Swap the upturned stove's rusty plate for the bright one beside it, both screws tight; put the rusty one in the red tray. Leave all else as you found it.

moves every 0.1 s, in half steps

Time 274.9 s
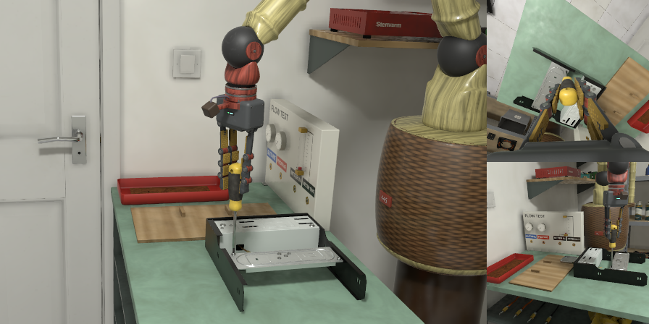C516 R503600556501600505428497570031e573465596

hold
hold
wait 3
R503494505
R503484505498494500500
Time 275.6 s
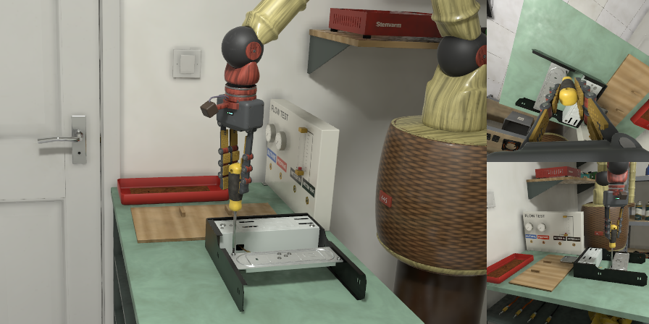C516 R503600556501600505430497571031e573465596

R503482505500454500500
R503486503500408500500
R505494503500384500500
R505496503500382500500
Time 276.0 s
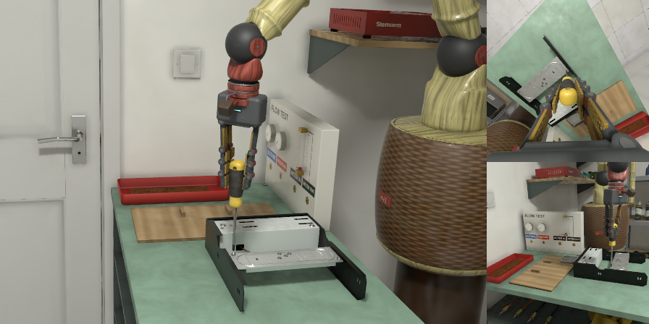C516 R503598556498600504406497534031e575462597

R503496503500382500500
R500496502500380500500
R501496504500380498500
R503496503500382498500
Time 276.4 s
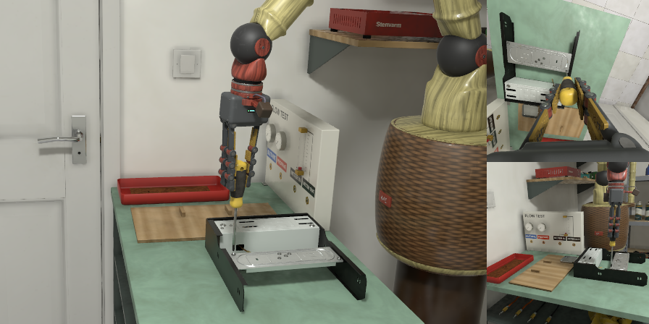C516 R504598556496600501419497441031e576461598

R501494504500382500500
R501496504500380500500
R503496503500380498500
R501496504500380498500
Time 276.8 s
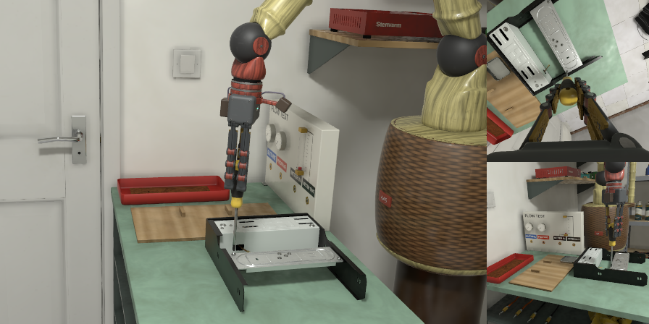C516 R504598556497600498493498400031e576461599

R501496504498380500500
R501496504498380500500
R501496504500380500500
R500496502500380500500
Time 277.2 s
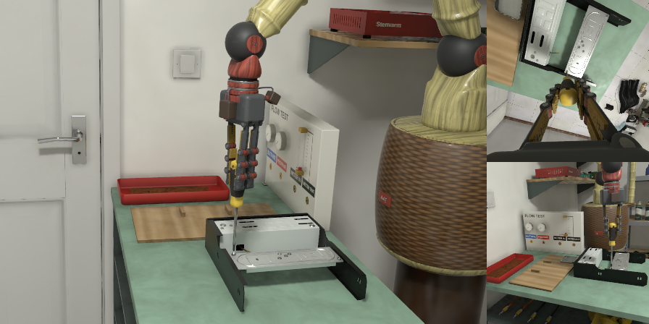C516 R503598556500600495572497431031e574461600

R502498501500382500500
R500496502500382500500
R501494504500380500500
R501496504500380500500
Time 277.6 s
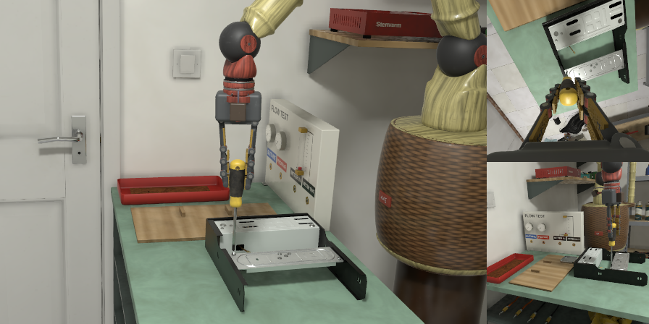C516 R503598556503600497600497499031e573463599

R503498503500380500500
R502498501500388500500
R500506502498430500500
R502514501498482500500
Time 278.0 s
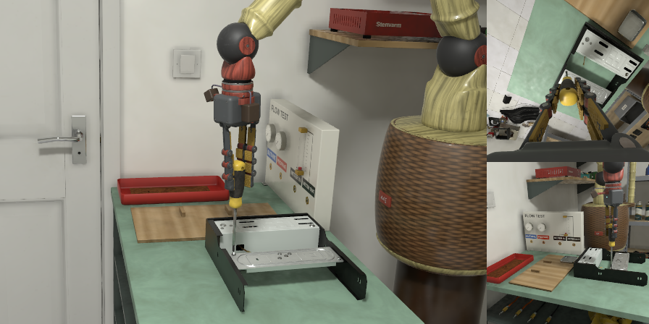C516 R503599556504600500567497574031e572464598

R503512503500542500500
R501506504500590502500
R501506506500614502500
R501506506500620502500
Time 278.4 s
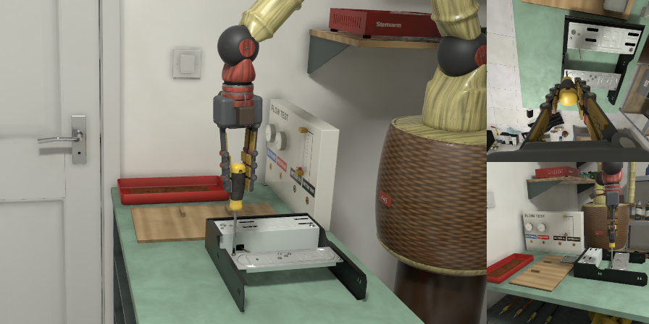C516 R503600556504600498591497542031e572464599

R501506504500620502500
R503506503500618502500
R503506503500602502500
R503504505500584502500
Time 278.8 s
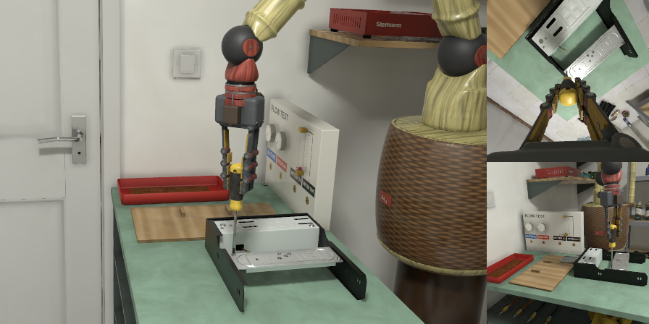C516 R503600556502600496592497460031e573463599

R503506505500576502500
R503504505500576500500
R503506503500576500500
R503504503500576502500
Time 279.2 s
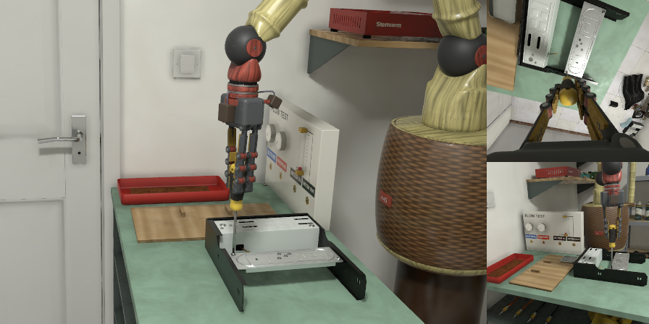C516 R503600556499600495552497415031e574462599

R503504503500576502500
R503506503500574500500
R503506503500574500500
R503506503500576500500
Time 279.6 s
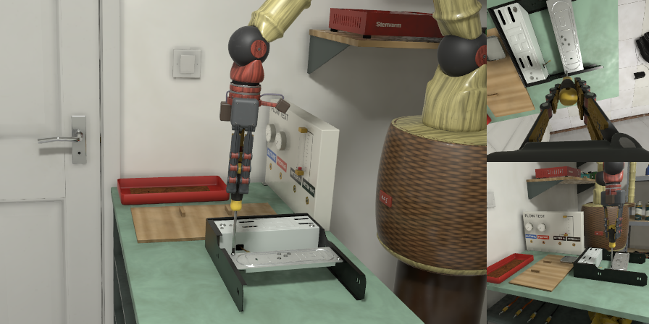C516 R503600556497600497509497400031e574462599

R503506503500578500500
R503506503500574500500
R503506503500562500500
R503506503500546500500
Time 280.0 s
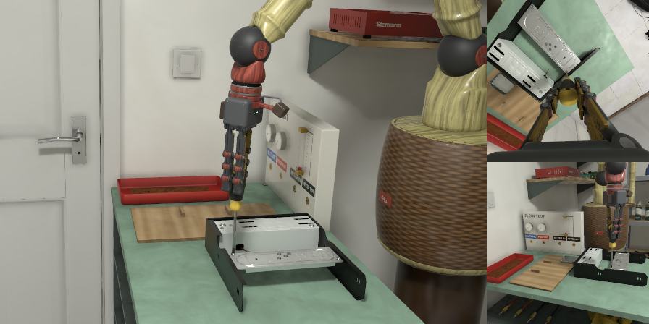C516 R503600556496600499457497410031e575462598

R503506505500534500500
R503506505500524500500
R503506505500516500500
hold
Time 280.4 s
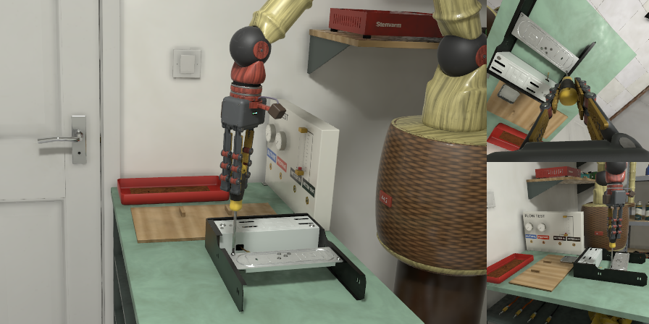C516 R503600556496600500444497417031e575462598

hold
R503504503500498500500
R503502503500490500500
R503502503500486500500
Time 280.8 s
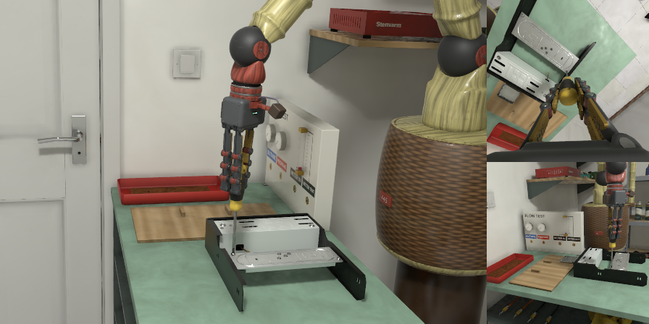C516 R503600556496600500446497416031e575462598

R503500505500484500500
R505490505
R505478503
R503468503
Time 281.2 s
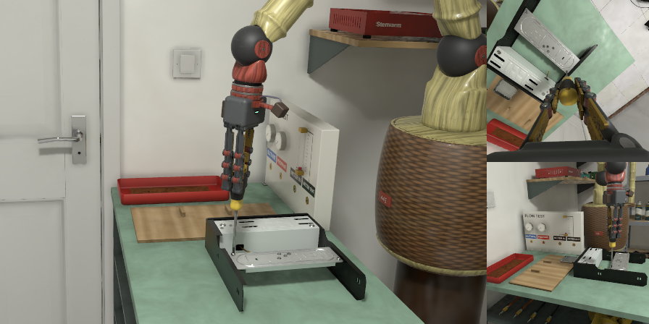C516 R504599556495600499452497413031e576461599

R500468502
R501480504
R500490502
hold
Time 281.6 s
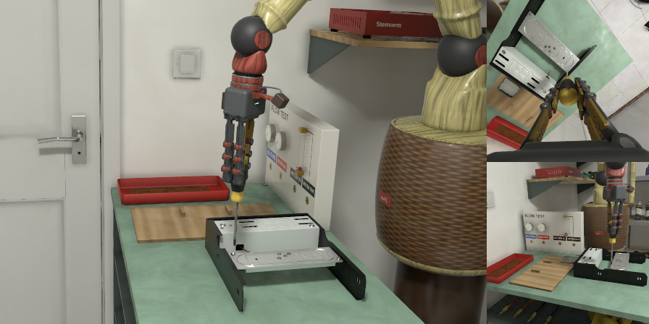C516 R504595556496600499452497412031e577459599

hold
R509496502500486500500
R517494504500470500500
R526494504502452500500
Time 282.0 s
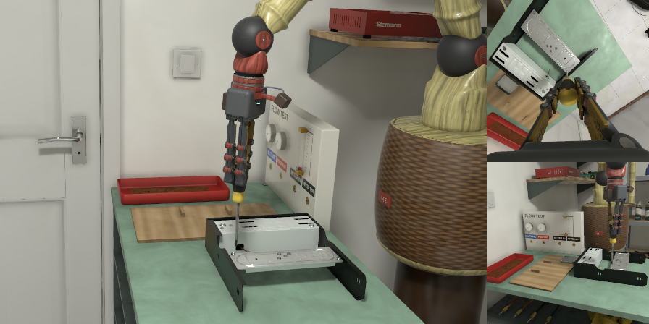C516 R505595556496600499461498408031e578459599

R533494502502440500500
R539494501502424500500
R546492502504410499500
R551494500504400499500
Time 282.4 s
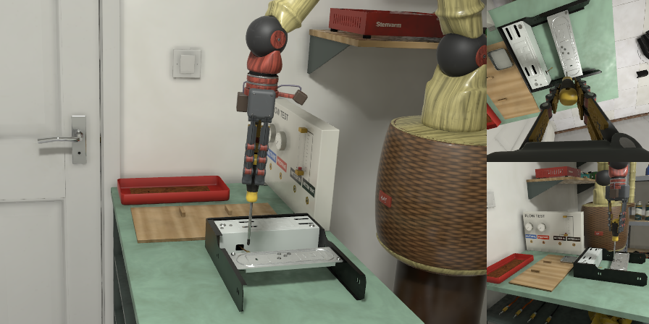C516 R513595556496600499514500401031e582456600

R554494502504394499500
R556494501504392499500
R554492502504392499500
R554492502503392497500
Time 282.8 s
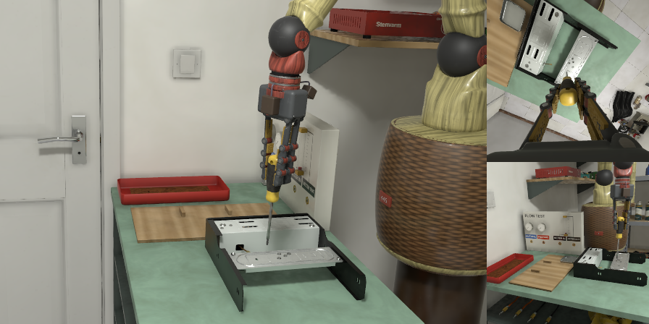C516 R524594555496600499580503440031e589452601

R554494502503392497500
R554494502501390498500
R554494502502390500500
R554494502502392500500
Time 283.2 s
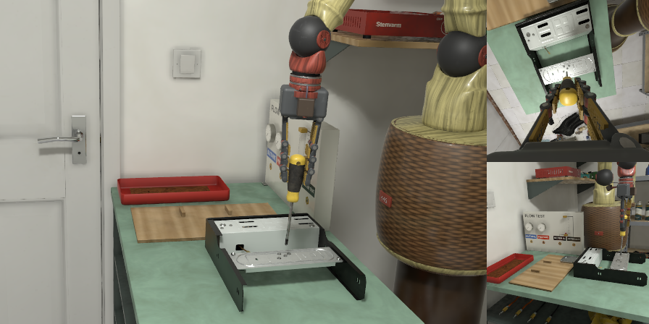C516 R535593555498600499599502515031e594449602

R554494502502392500500
R554494502501392498500
R554492502501392498500
R554494502501392498500
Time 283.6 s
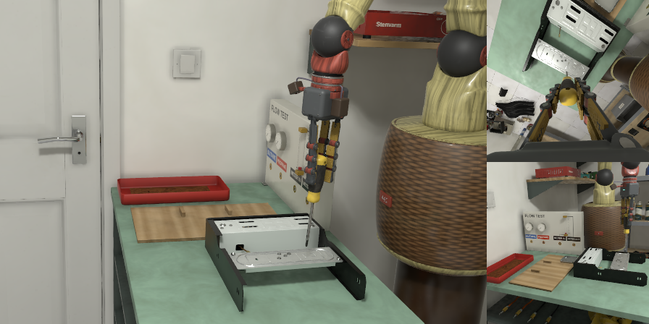C516 R545593555498600499567502575031e600446603

R551494500501392498500
R550494503501396498500
R548492501500404498500
R542494503500418498500
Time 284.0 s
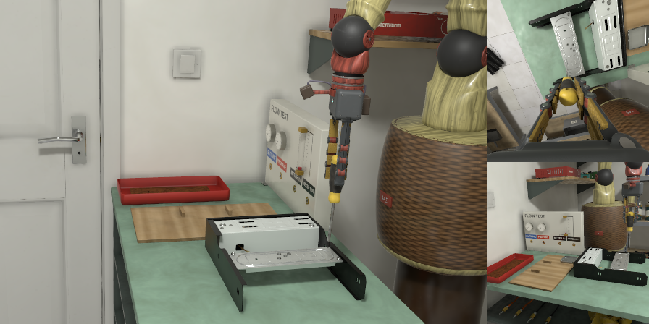C516 R557592555500600500488500599031e606443604

R533496502500432500500
R525498502500450500500
R517502502500466498500
R509508502500482498500
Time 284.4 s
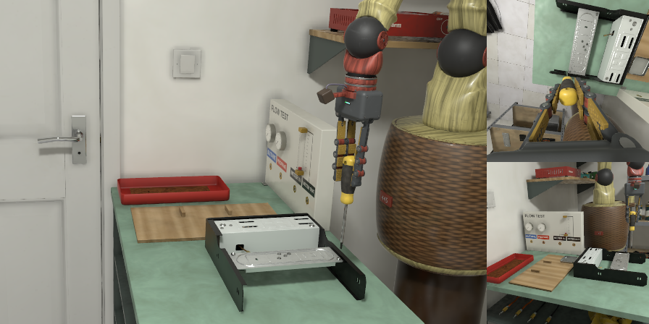C516 R562593555500600500451500587031e608443604

R505514503500492500500
R503510503500498500500
hold
hold
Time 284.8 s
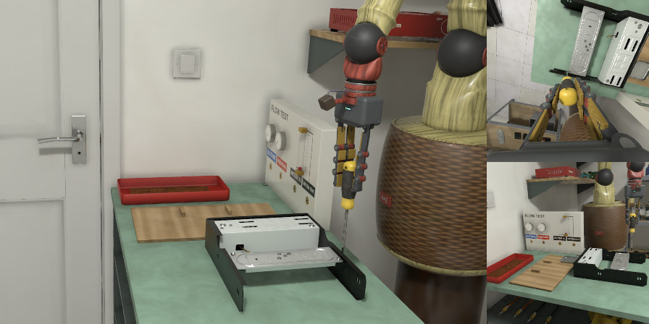C516 R562595555500600500448500585031e607444603

hold
hold
hold
hold
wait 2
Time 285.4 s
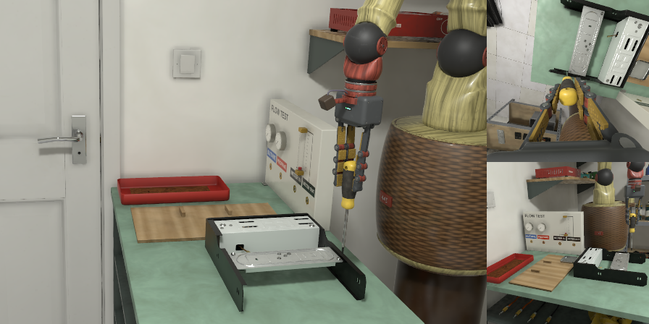C516 R562595555500600500448500585031e607444603

hold
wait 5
R499500504500514500500
R498502509502530500500
R496506511503544497500
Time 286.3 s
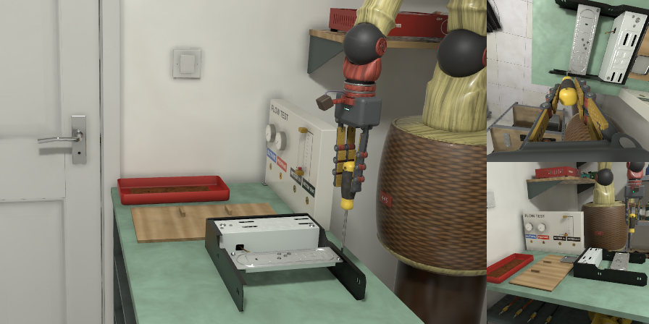C516 R562596555501600501457500590031e607444602

R495508512503552497500
R495510512504546499500
R498510509502534500500
R501512506502518500500
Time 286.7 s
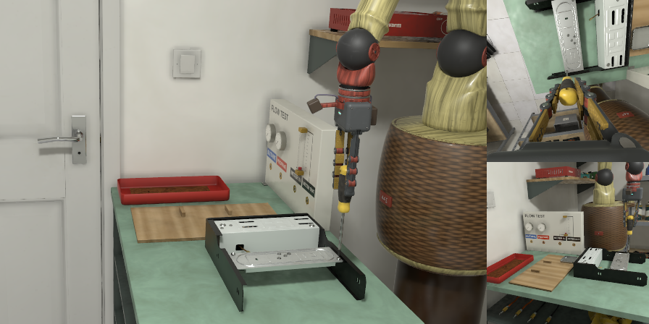C516 R561599557503600503487498599031e604446601

R501512504500512500500
R501508504500532502500
R501504504500556500500
R501502504500556500500
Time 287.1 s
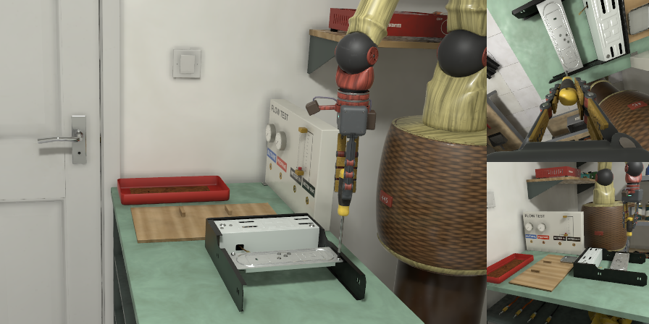C516 R561600557503600503505497600031e603447600

R501502504500542500500
R503502503500532502500
R505502505500522500500
R505502503500512500500
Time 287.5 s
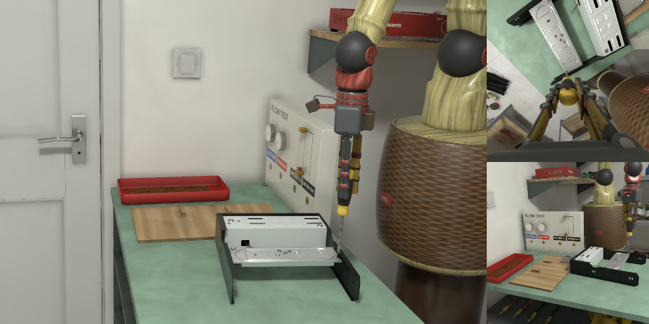C516 R561600557504600501532498595031e603447601

R503502503
hold
hold
R503502503500496500500
R503500503500488500500
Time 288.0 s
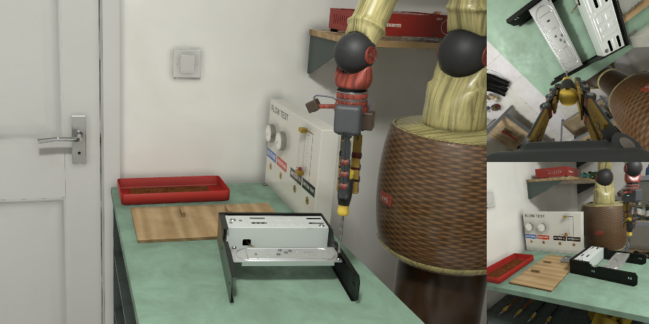C516 R561600557504600501533498594031e602447600

R503500503500486500500
R503496503500486500500
R503486503500490500500
R503474505
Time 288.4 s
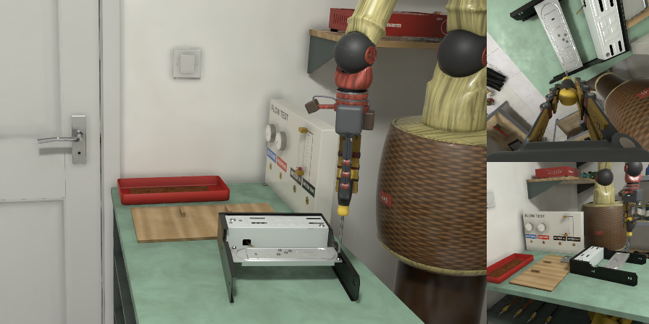C516 R561600557504600502524497597031e603447601

R503468503
R503472503
R503482503
hold
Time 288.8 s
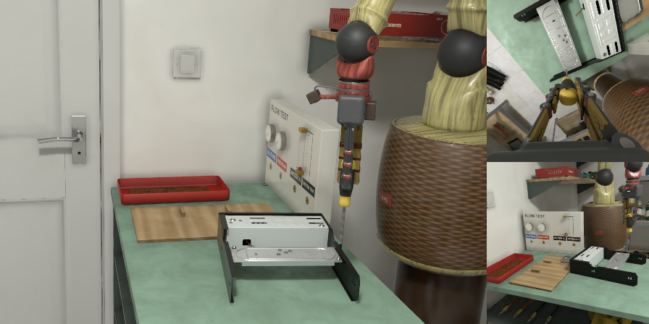C516 R561595557504600502523497597031e605444603

hold
hold
R494482510
R486466520500504500500
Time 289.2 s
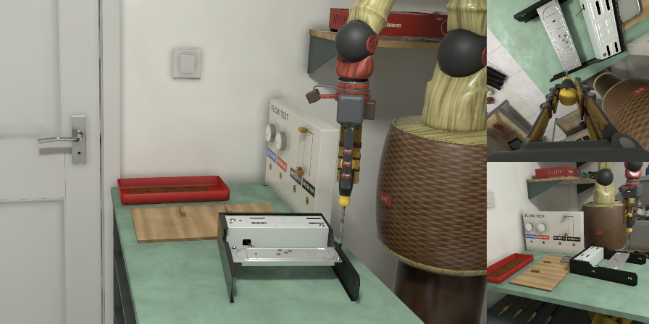C516 R560594558504600502523497597031e606444604

R471460534502522500500
R457468545504544499500
R444482552506568499500
R435494556508586500500
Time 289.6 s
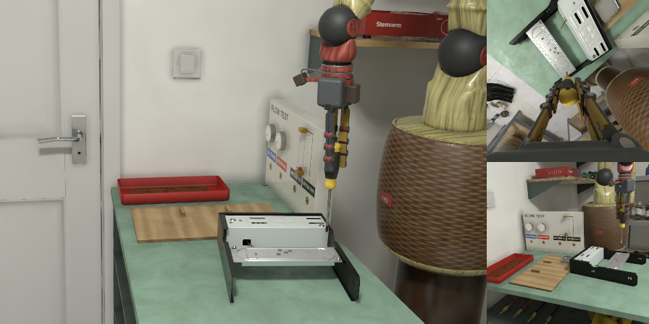C516 R554588564505600502544496590031e604442609

R432500561510596500500
R430498562512598499500
R431498564512600499500
R431498566513600501500
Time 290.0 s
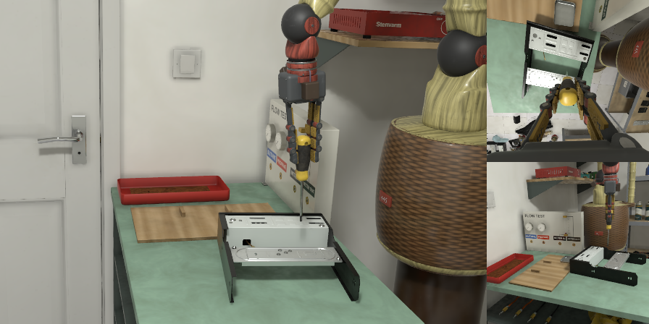C516 R537588578510599504594489531031e594445612

R431498566513600501500
R429498566515598501500
R429498564516598500500
R429500564516598500500
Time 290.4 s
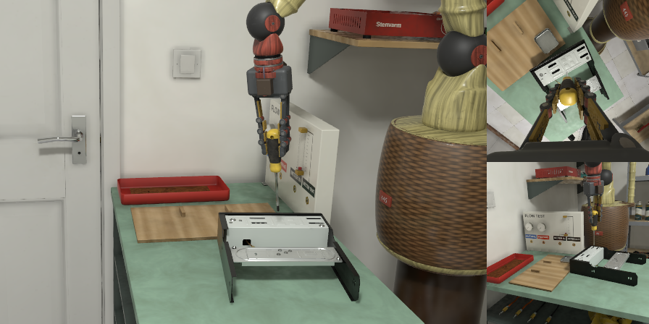C516 R521588591514599505591489460031e584449616

R427498564516598500500
R427502566516596500500
R429514566515584501500
R435528565513566501500
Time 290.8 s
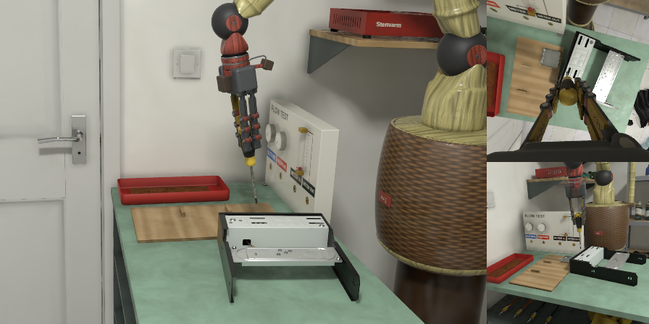C516 R507589603519598505551495414031e572455621

R446544558508542500500
R454558550504520501500
R461564544502506501500
R466564541
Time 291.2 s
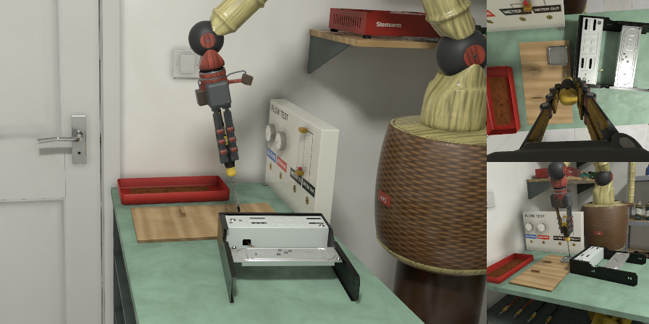C516 R494602616521598505525499403031e560466625

R473556533
R479546525500498502508
R489532515
R499522506
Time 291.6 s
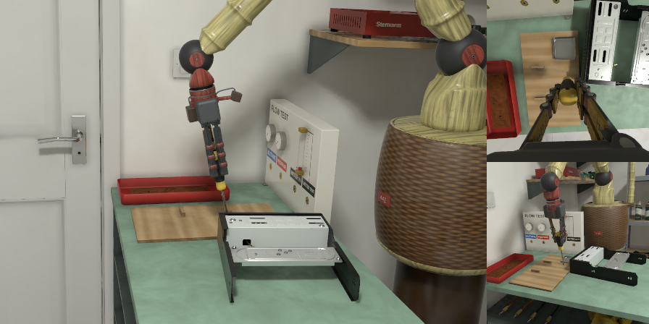C516 R489612621521598505525500403031e553474627

R504510501
hold
hold
hold
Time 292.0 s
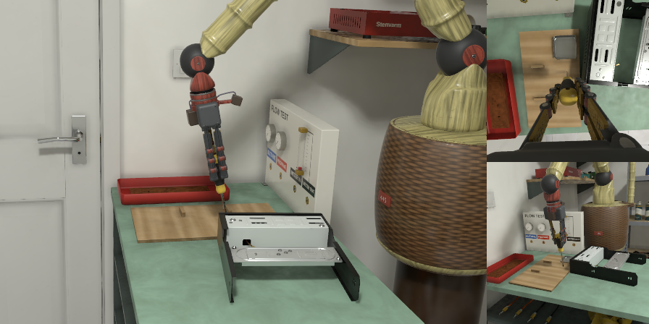C516 R489614621520598505526500403031e553475627

hold
R487504497
R471510492499500502500
R456520486
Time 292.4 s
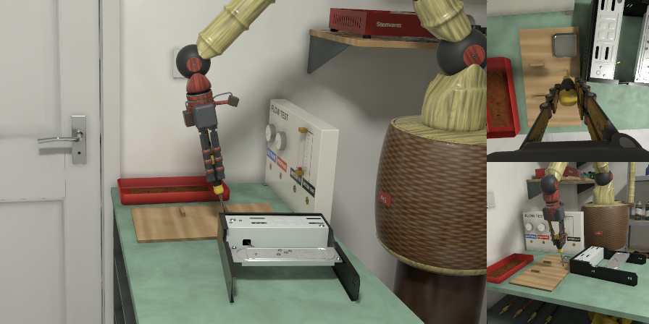C516 R487615621521598506526500403031e551478627

R447528484499500504500
R445536486499500504500
R448540488499500504500
R452544487497500507500
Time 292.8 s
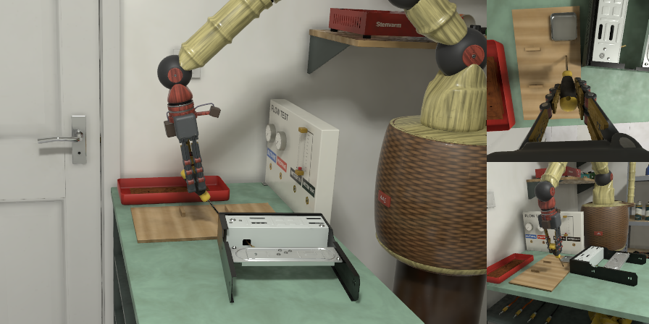C516 R475622617519598505526500403031e544489625

R454548488
R461552491497500507500
R465558492
R471560492499500506500
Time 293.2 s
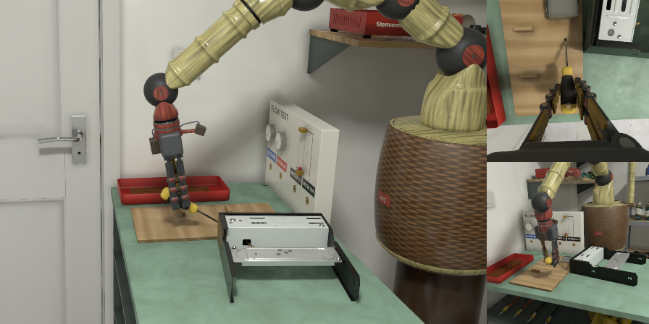C516 R466634615517598504526500403031e538502624

R476558493499500506500
R485548495
R491538498
R493526497499500504500
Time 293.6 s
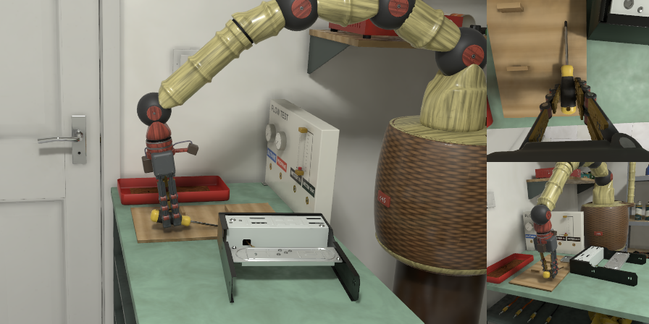C516 R462645614515599504526500403031e535512623

R494518499499500504511
hold
R500500500
hold
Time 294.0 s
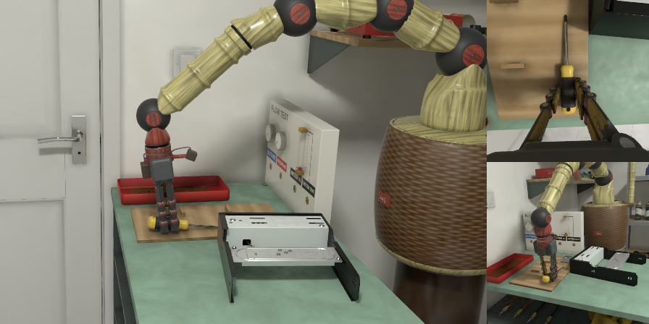C516 R460648614514599504526500403031e535515623

hold
hold
hold
hold
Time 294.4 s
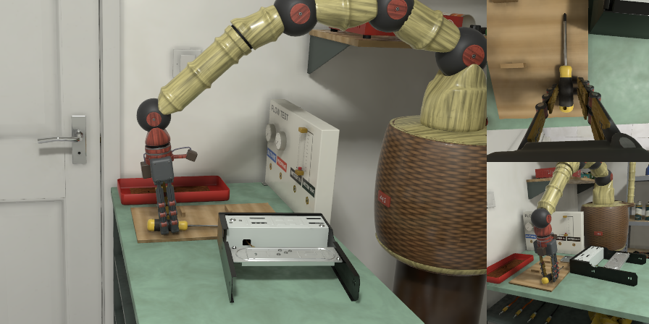C516 R460648614513599504526500403042e535515623

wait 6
R504496499
hold
hold
hold
R500480500
